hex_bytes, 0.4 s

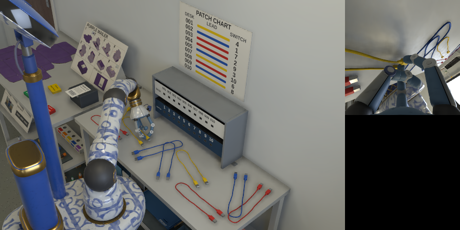R -123 1266 1551, 30 82 -49, 44 -58 -69, 20, tips 0 29 102, 12 3 143, -12 3 144. Base. Camera 1291, 0 59 80, 100 0 0

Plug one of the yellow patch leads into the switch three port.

89397F6817F3A6648AF69800800800800800800800800800800800800
